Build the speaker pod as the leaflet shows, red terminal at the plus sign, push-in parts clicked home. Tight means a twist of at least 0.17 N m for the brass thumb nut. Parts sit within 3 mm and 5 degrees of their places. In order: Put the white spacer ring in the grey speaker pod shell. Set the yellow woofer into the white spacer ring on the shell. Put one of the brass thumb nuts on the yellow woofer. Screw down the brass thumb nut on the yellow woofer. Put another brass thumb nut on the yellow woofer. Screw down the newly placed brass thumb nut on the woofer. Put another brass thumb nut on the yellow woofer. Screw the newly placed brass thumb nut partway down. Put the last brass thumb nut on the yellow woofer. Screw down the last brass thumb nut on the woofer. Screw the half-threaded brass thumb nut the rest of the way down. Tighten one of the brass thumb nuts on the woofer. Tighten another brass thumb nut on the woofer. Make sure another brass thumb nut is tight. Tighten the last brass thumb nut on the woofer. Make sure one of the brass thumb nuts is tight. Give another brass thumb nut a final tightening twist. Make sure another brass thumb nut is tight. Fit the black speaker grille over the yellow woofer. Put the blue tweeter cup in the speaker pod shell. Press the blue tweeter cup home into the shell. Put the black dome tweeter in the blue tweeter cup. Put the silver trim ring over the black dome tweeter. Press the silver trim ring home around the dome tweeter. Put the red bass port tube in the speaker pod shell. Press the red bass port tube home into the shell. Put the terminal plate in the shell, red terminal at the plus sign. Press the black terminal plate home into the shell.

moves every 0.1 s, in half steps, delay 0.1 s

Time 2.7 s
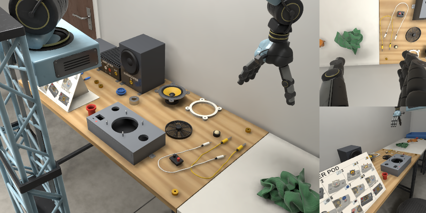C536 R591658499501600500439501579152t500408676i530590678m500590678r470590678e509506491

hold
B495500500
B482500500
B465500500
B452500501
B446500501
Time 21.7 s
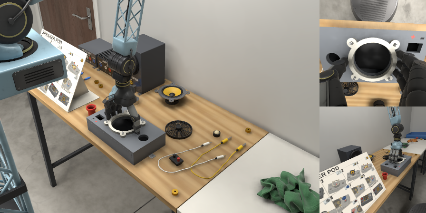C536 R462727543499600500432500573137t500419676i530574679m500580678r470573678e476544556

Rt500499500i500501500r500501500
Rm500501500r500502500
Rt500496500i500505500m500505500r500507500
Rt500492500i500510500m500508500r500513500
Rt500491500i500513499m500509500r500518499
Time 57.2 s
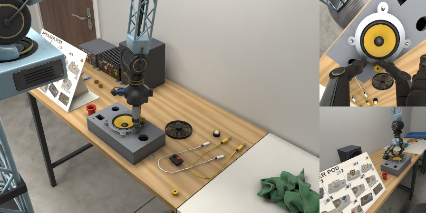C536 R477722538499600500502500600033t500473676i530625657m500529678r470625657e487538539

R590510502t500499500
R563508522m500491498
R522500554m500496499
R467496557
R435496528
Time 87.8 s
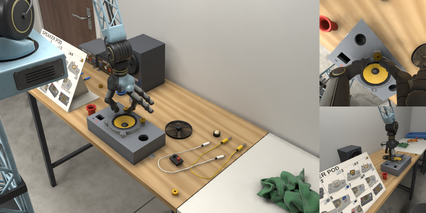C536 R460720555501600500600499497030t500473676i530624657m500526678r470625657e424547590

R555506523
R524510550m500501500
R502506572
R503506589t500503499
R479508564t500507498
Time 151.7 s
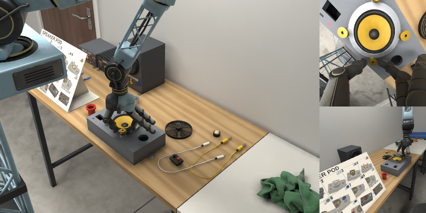C536 R461722523500600500600500497029t500472676i530622659m500525678r470625657e506548502

hold
hold
R499500520
R496500536
R483498538
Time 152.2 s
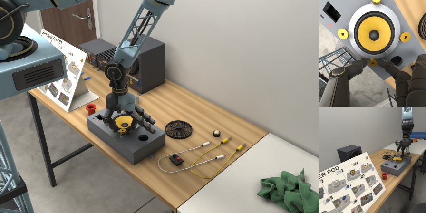C536 R461722526500600500600500497029t500472676i530622659m500525678r470625657e506547505

R470498523
R479502487
R496506453
R501508427
R495508417m500496499
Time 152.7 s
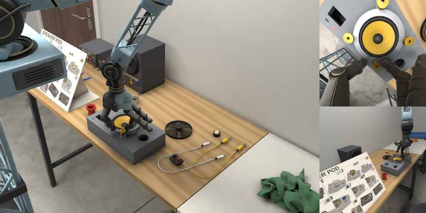C536 R458723522501600500600499497036t500472676i530622659m500532680r470625657e507550502

R522504442m500493498
R561502481e496472480
R555498530m500499500e486468529
R519496561e480480566
R501492574e475482581
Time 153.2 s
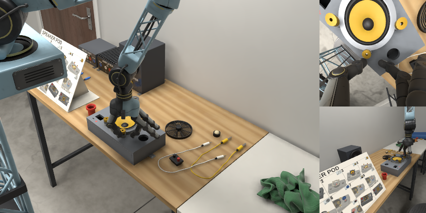C536 R465723519499600500600501497033t500469676i530622659m500525678r470625657e507547500

R504490576e473480576
R479494552t500508499e487498549
R443498516t500507499e504524515
R445502475t500502500e519532476
R479508447e523530445
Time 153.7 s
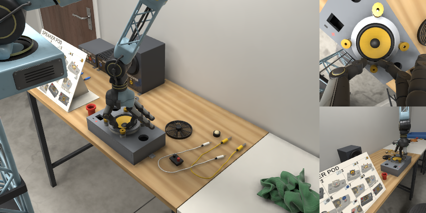C536 R457722528500600500600500497029t500473676i530622659m500525678r470625657e505548509

R497508429e525524423
R495508417e523522418
R523502440m500492498e510494445
R562502479m500496499e496472482
R555500530m500499500e484468532
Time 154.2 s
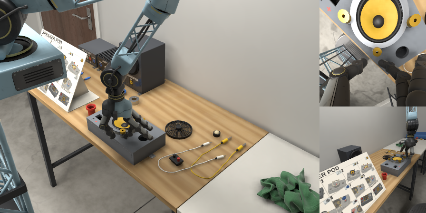C536 R463723514500600501600500497029t500473676i530622659m500525678r470625657e508549495

R520496564e479478570
R502490577m500501500e474480583
R504488578t500503499e474478574
R479494550t500508498e486500547
R441500515t500506498e504526515
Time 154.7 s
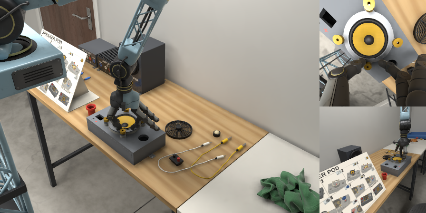C536 R464722530500600500600500497032t500471676i530622659m500526678r470625657e503545511

R445504475t500502499e519534476
R479508447e525528445
R500508428e526524421
R496508418t500499500m500495499e523524418
R522504442m500492498e511498443
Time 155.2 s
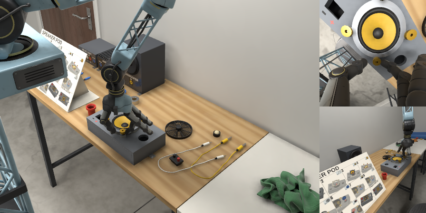C536 R457723518500600500600500497032t500473676i530622659m500529679r470625657e508552498

R561500481m500496499e495468484
R555498530m500499500e484466532
R519496561e479478568
R501492574e474480583
R504490576e473478576
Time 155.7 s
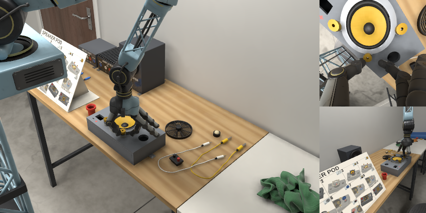C536 R464723523499600500600501497036t500466677i530622659m500525678r470625657e505546505

R479494552t500508499e485498548
R443498516e503524517
R446504473t500502500e519534476
R479508447e525528445
R498510428e528524422
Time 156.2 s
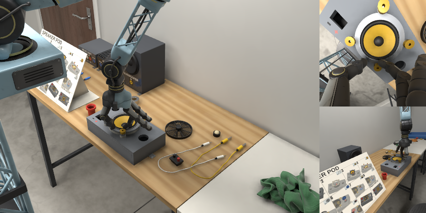C536 R458722526501600500600499497034t500473676i530622659m500530679r470625657e505549507

R494508419e525522419
R522502442m500492499e510500440
R561500481e495470479
R555498530m500499500e484466532
R520496564m500501500e479478570
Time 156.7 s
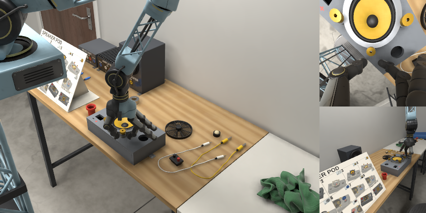C536 R465724516500600500600500497029t500473676i530622659m500525678r470625657e507547498

R502492577e473480585
R504490576e473478576
R479494550t500508498e485496548
R443498516e503522517
R445504475t500502500e519534476
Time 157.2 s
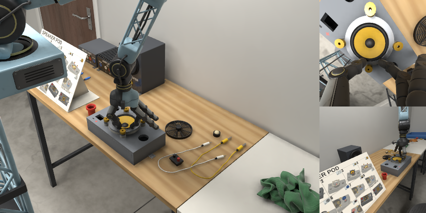C536 R460722530500600500600500497030t500472676i530622659m500526678r470625657e503546512

R479506447e526526444
R498510428e528524422
R495508417m500496499e525522419
R522504442m500492498e513500439
R561500481m500496499
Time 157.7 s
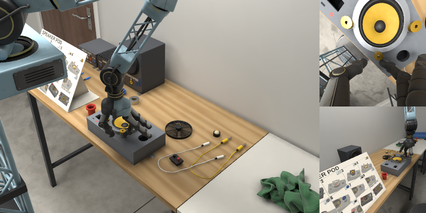C536 R459723515500600500600500497030t500473676i530622659m500526678r470625657e508551497

R555500530m500499500
R520496564
R503492575
R506488577t500502499
R498494548t500508498
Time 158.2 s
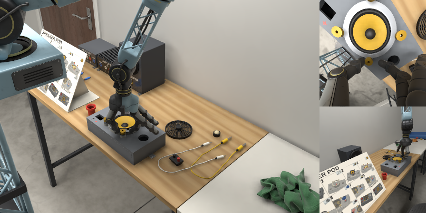C536 R465722527500600500600500497035t500467677i530622659m500525678r470625657e503544510

R473500509t500507498
R470500471500500500500t500502499
R486500457
R498502468
hold
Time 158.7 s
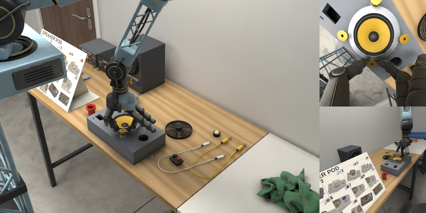C536 R462722523500600500600500497029t500473676i530622659m500525678r470625657e505547507

hold
hold
hold
R501484498
R497470501500496500500e489466499
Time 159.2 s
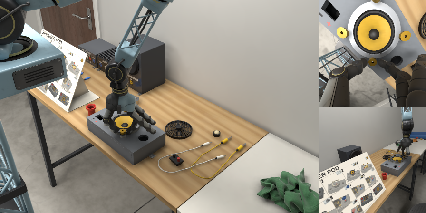C536 R462722523500600500600500497029t500473676i530622659m500525678r470625657e505546507

R487458512500474500500
R478458522500448500500
R470466534500426500500
R462478539500416500500
R461488538500412500500
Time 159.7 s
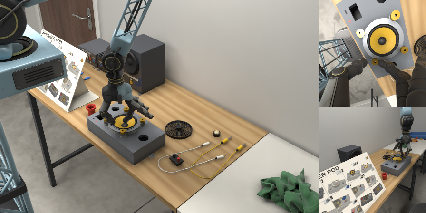C536 R456713529500600500591500542029t500473675i530622659m500525678r470625657e494534523

R462494537500410500500
R462502539500410500500e433492603
R462508539500410500500e432500600
R462516539500412500500e430510599
R465522538501416498500e433518594
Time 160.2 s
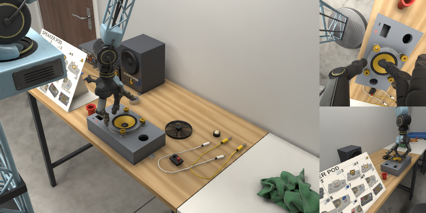C536 R447714539500600500535500594029t500473676i530622659m500525678r470625657e478533548

R472528529501438498500
R483528516500462500500
R493520505500482500500
hold
hold
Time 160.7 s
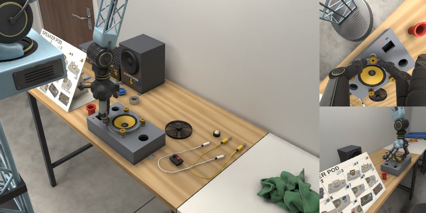C536 R443719543500600500502500600029t500473675i530622659m500525678r470625657e470538559

hold
hold
R503506499
R502512501
R502518501
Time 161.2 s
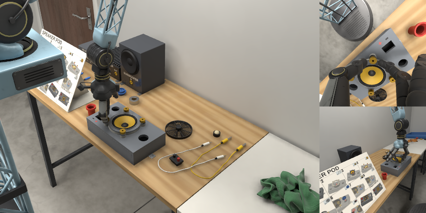C536 R443720543500600500503500600029t500473675i530622659m500525678r470625657e471539559

R502516501
R500510500
hold
hold
hold
R479502498
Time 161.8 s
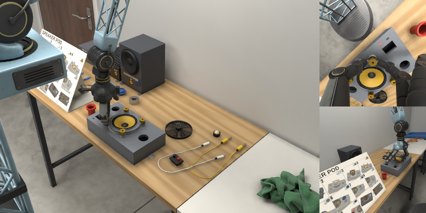C536 R443722543500600500503500600029t500473676i530622659m500525678r470625657e472542560

R458506495500502500500
R452506480
R470502470
R517498479
R556496495
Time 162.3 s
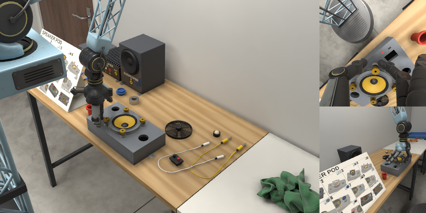C536 R435723539500600500503500600029t500473675i530622659m500525678r470625657e472546562

R577492498
R576490496
R549492522m500491498
R517496560m500494499
R476504557m500499500
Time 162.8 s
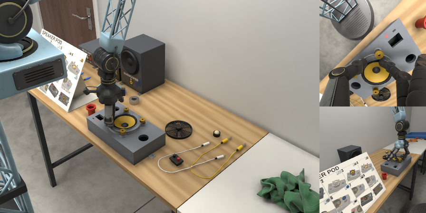C536 R450721542500600501504499600030t500473676i530622659m500526678r470625657e473539557

R445508524e471514537
R428508500
R416508503t500504500
R439508479t500507499
R477504442
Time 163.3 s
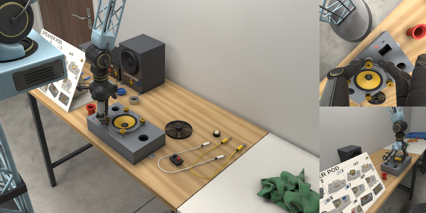C536 R436723547500600500503500600031t500470676i530622659m500525678r470625657e466544566

R531498442t500501500
R566496475
R575492497
R576492500
R551494523m500490498
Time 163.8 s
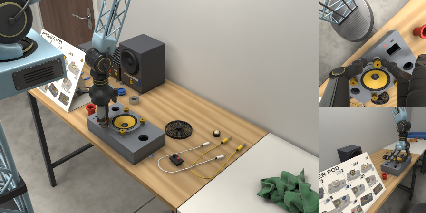C536 R445722540500600500503500600036t500473676i530622659m500532680r470625657e475541556

R519496556
R476502557m500498499
R443508525m500501500
R428510500m500501500e468524542
R416510503e471528539
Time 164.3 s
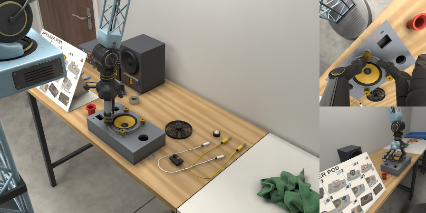C536 R444722546500600500503500600034t500467677i530622659m500525678r470625657e468541563

R441508479t500507499e503528513
R477502444t500505499e537526480
R531498442t500502499e550508458
R564496474e543484454
R573494497t500499500e534472454
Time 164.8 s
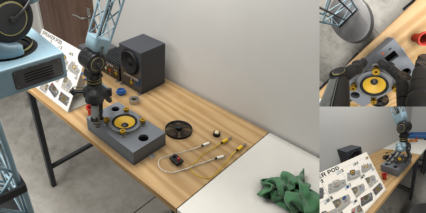C536 R438723539500600501503499600031t500473676i530622659m500527678r470625657e473544560

R576490500e525470459
R552492521m500490498e496474489
R520496557m500492498e465480525
R476504557m500498500e456498543
R443510525m500501500e466516541
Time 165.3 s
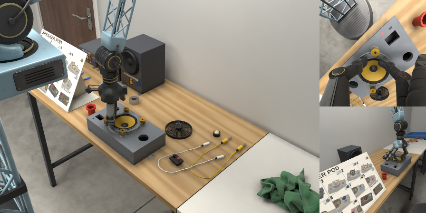C536 R450722546500600501504499600028t500472676i530622659m500524678r470625657e471539559

R427508499e468524542
R417508501t500504499e468526542
R441506479t500507499e497528514
R477504444e534528481
R531498442t500502500e552504459
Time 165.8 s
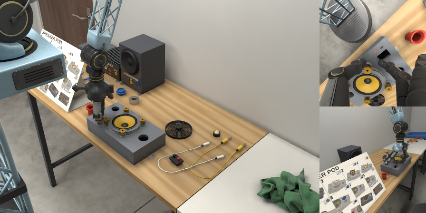C536 R434723545501600500503500600031t500472676i530622659m500526678r470625657e468545565

R566494475e540484455
R575492497t500499500e535470453
R575492502m500493499e524472461
R549494522m500490498e498476490
R519496556m500493499e465482525
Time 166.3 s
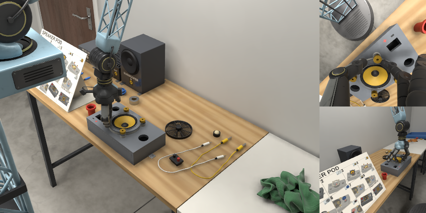C536 R448722539500600500503500600033t500472676i530622659m500528679r470625657e475540556

R476502557m500498500e458496539
R445508524e467514539
R428510500m500501500e468524542
R417510501t500504500e468528542
R441508479t500507499e499526515
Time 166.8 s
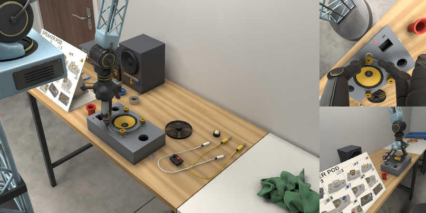C536 R440723546500600500503500600034t500467677i530622659m500525678r470625657e466543566

R477502444e534526481
R530498444t500502499e552506459
R564496474e543484454
R575492497t500499500e535472453
R576492500e528470458
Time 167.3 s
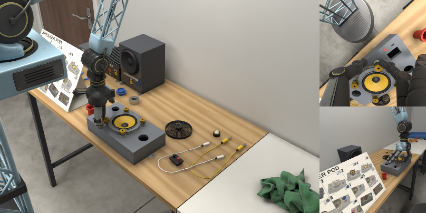C536 R441723540500600501503499600038t500473676i530622659m500534680r470625657e474543559

R551492523m500490498e499472488
R519496556m500492498
R491502558499502497500
R448510523m500499500
R426510501m500502500
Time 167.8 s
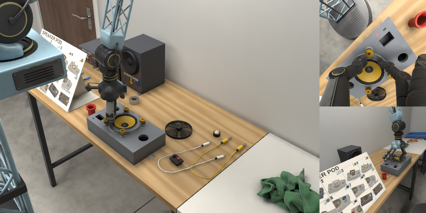C536 R447722548500600500503500600029t500471676i530622659m500523677r470625657e469540562

R417508505t500503500m500502501
R447506498t500506499
R488502474
R533494465t500502500
R555490480
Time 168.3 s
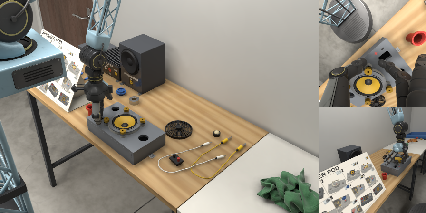C536 R436723544500600500503500600030t500472676i530622659m500526678r470625657e467544565

R541492498
hold
hold
Rt500499500
hold
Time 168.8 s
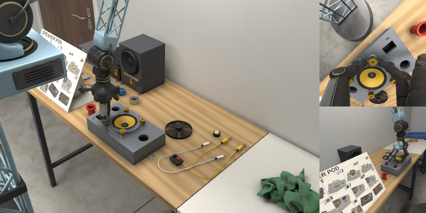C536 R443722543500600500503500600030t500473676i530622659m500526678r470625657e470541561

R499496502
R500490500
R500484500
R500482500
R500486500
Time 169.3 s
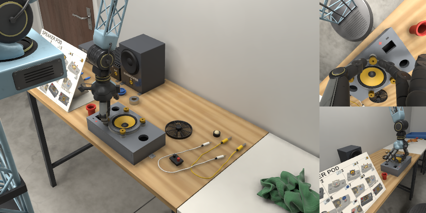C536 R443720543500600500503500600030t500472676i530622659m500526678r470625657e469538561

hold
hold
hold
Rt500497501m500503501
Rt500482505m500519504
Rt500458506m500542505
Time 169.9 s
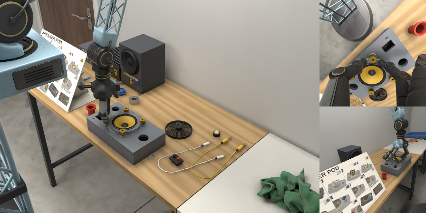C536 R443719543500600500503500600033t500471677i530622659m500527679r470625657e469538560

Rt500444500m500555500
Rt500455496m500547495
Rm500527494
Rt500484495
hold
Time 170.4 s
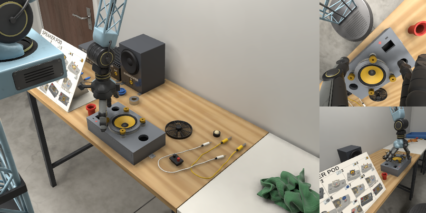C536 R443719543500600500503500600151t500415678i530622659m500589679r470625657e469538560

hold
R500498500t500501499i500503498m500497500
R500496500t500506500m500494500
R500492500t500509500m500491500
R503490499t500510499m500490499
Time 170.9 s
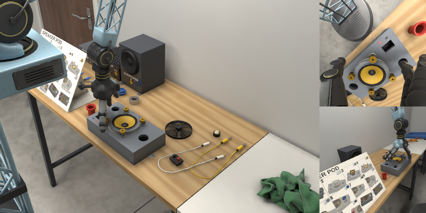C536 R443718543500600500503500600149t500412676i530624658m500585679r470625657e469537560

R504488500t500510499m500490499
R509486500t500508499m500490499
R513486500t500507500m500490500
R519486498t500506500m500489500
R523486498t500507500m500489500
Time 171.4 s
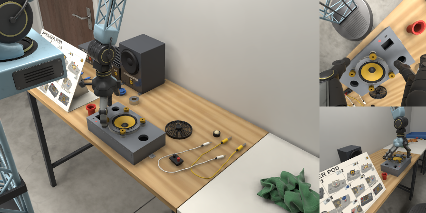C536 R445715543500600500503500600120t500425676i530625657m500569678r470625657e468533558

R528486498t500507500m500488500
R531490500500502500500t500508500m500489500
R533492501t500508500m500488500
R534494499t500509500m500488498
R535494497t500509500m500488493
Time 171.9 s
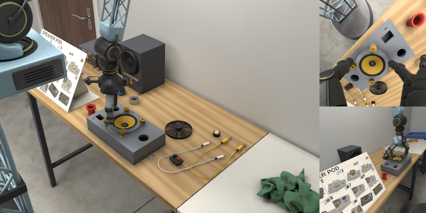C536 R452712543500600500504500600093t500435676i530625657m500551678r470625657e470529553

R535498497t500509500m500489488
R534500499t500509500m500490485
R533500501500502500500t500509500m500490489
R534500499t500509497m500490494
R534502499t500510492m500490498
